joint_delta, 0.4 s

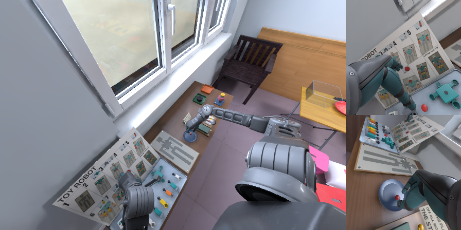R joints -38 56 17 95 99 -55 -77, 326 -486 40, -1 1 -100, 60 80 0, 12, tips 15 28 124, 15 66 125, 6 43 74, -10 40 66. L joints 15 10 -55 122 -13 -101 53, 389 -17 179, 0 0 -100, -100 0 0, 96, tips 15 12 123, 21 -106 124, 4 -106 125, -13 -107 122. Torso joints 356. Base. Camera 202 -61 812, 34 -49 -80, -82 -57 0

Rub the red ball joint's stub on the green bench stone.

R511498485494500495482501t500500500i500500500m500500500r500500500
